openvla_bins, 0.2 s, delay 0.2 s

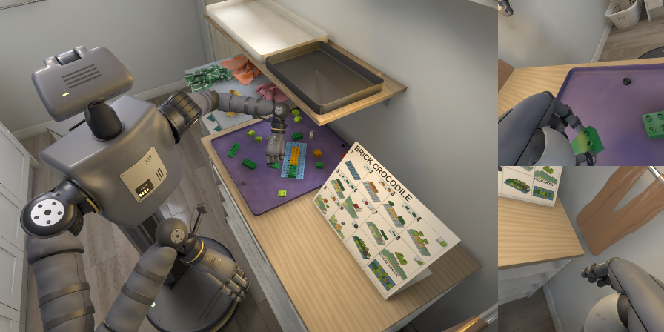R -61 301 777, 7 67 74, 92 25 -32, 96, tips 15 -12 123, 21 106 124, 4 106 125, -13 107 122, -28 104 102. L 96 -16 1224, 7 67 74, 29 -72 63, 14, tips 15 -26 124, 15 -66 125, 7 -44 63, -10 -41 57, -21 -41 52. Base. Camera 976, -7 -67 -74

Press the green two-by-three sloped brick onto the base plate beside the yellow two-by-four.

128 128 128 128 128 128 255 128 128 128 128 128 128 128 128 128 128 128 128 128 128 128 143 113 140 124 93 89 0 128 128 128 128 128 128 128 128 128 128 128 128 128 128 128 128 128 128
